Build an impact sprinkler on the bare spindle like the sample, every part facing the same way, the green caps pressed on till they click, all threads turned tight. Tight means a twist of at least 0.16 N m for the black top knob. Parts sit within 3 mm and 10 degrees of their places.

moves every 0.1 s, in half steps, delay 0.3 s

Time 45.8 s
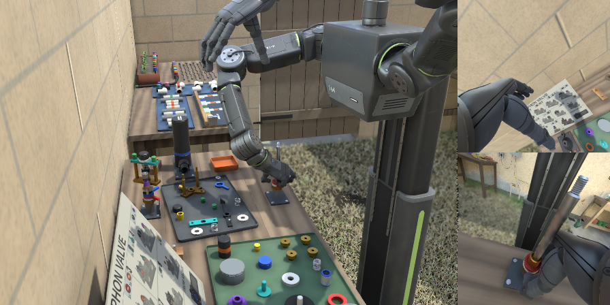C524 R534655537502593537599502489027t513512591i513566591m505537562r492533554l482533549e501571577 L502536420500600500596500528080t513510603i518411604m503410605r489410602l476412586e596515421

R499500504498574500500r500501501
R499500504498576500500m501500500
R499500504500576500500e508494572
R501500504500576500500m501500499e512496573
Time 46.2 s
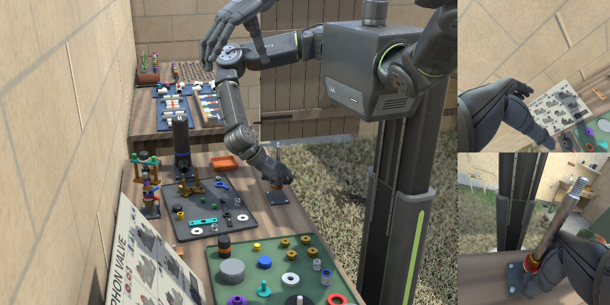C524 R534655536516593534587502451026t513513591i513566591m505537565r492533555l482533550e501571588 L502536420500600500596500528080t513510603i518411604m503410605r489410602l476412586e596515421

R501500504500562500500e514504563
R502498502498540500500m500500498
R502498502498520500500m500499498
hold
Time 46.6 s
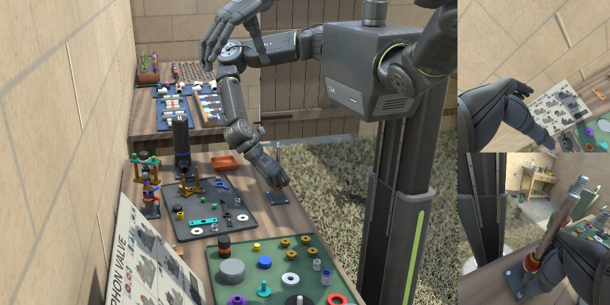C524 R534655536529593524560502420026t513513591i513566591m506537564r492534555l482533550e502570600 L502536420500600500596500528080t513510603i518411604m503410605r489410602l476412586e596516421

hold
Rm499499499
hold
hold
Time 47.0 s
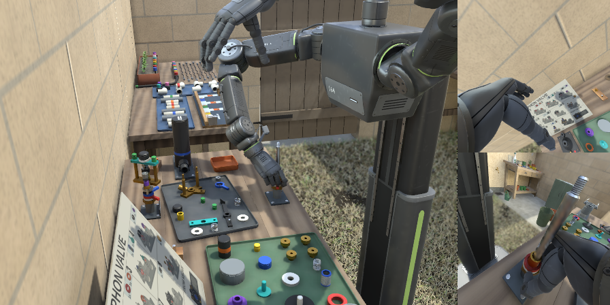C524 R534655536532593520549502413026t513513591i513566591m506537563r492534555l482533550e503571606 L502536420500600500596500528080t513510603i518411604m503410605r489410602l476412586e596516421

hold
hold
Rm500501500
Rt501505500i501495500
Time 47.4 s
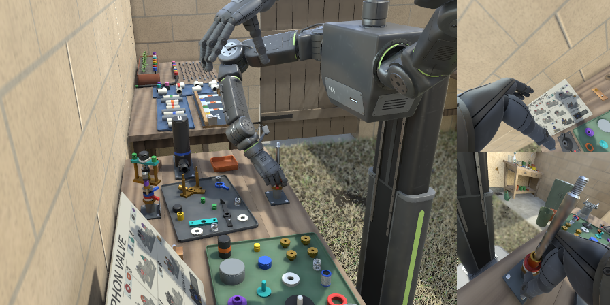C524 R534655536532593520549502413026t513513591i513566591m505536562r492534555l482533550e503571606 L502536420500600500596500528080t513510603i518411604m503410605r489410602l476412586e596516421

hold
Ri501495500
Ri500495500
Ri500495500
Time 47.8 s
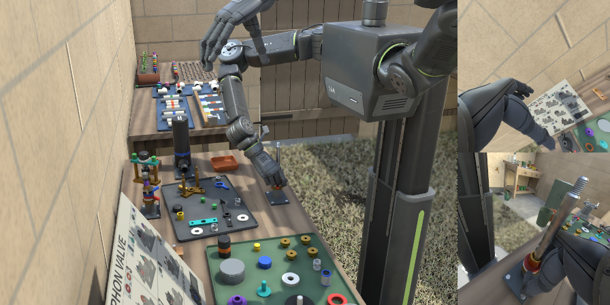C524 R534655536532593520549502413023t513515591i514564592m505537562r492534555l482533550e503571606 L502536420500600500596500528080t513510603i518411604m503410605r489410602l476412586e596516421

Rt500501500i500495500
Rt500499499i500499499
Rt500502498i500497498m501500498r500500498l500500498
Rt500504498m501500497l501500498
